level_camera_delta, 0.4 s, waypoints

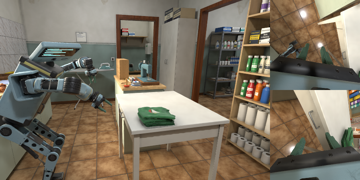R -224 456 1192, 75 63 18, 65 -76 -6, 70. L -430 309 1550, 18 98 4, 91 -15 -39, 40. Base. Camera 1291, 0 25 97, 100 -1 0

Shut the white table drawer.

R470452472510518524500 L500500500
